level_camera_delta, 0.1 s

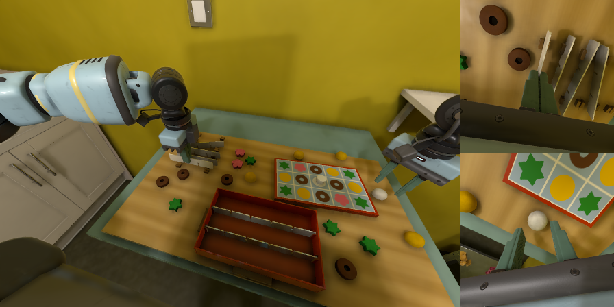R 408 344 247, 0 100 0, -49 0 87, 37. L -129 348 346, 0 100 1, 25 -1 97, 1. Base. Head 15 44. Camera 409, 0 69 72, 100 0 0

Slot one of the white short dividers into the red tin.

R500500500 L508474487500488500499 B500500500
